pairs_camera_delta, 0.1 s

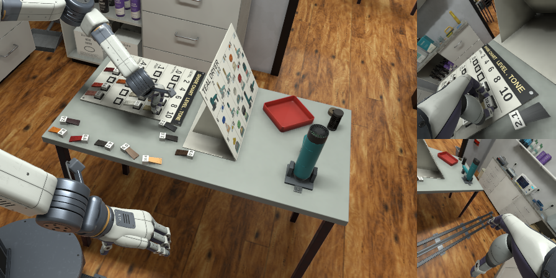R -152 214 802, -9 68 72, 96 -14 25, 96, tips 15 -12 123, 21 106 124, 4 106 125, -13 107 122, -28 104 102. L -191 -116 1469, -8 68 73, -28 68 -67, 10, tips 14 -29 124, 17 -65 125, 6 -45 63, -10 -43 56, -22 -42 51. Base. Camera 1827, 9 -69 -72

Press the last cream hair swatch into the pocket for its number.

R: position x=+3 y=-1 z=+1 rotation rx=-0.1 ry=-0.1 rz=+0.1 | L: position x=+0 y=+2 z=+2 rotation rx=-0.2 ry=+0.0 rz=+0.9 grip=-10 thumb thumb_x=+4 thumb_y=+1 thumb_z=+1 index index_x=+6 index_y=+3 index_z=+0 middle middle_x=+0 middle_y=+0 middle_z=+1 ring ring_x=+0 ring_y=+0 ring_z=+0 little little_x=+0 little_y=+0 little_z=+0 | base forward=+0 left=+0 turn_left=+0.0
